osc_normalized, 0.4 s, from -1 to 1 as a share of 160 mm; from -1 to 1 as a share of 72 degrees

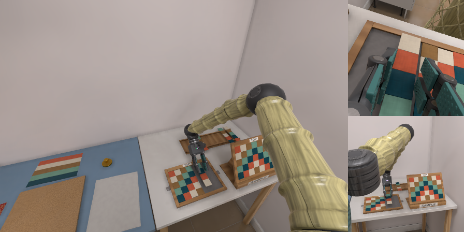R 669 -187 69, -74 -21 -64, -28 96 0, 37. Base. Camera 139 -4 803, 83 -3 -56, -4 -100 0

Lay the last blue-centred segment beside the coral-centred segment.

[-0.023, 0.003, -0.038, 0.021, -0.001, 0.000, 0.44, 0.000, 0.000, 0.000]
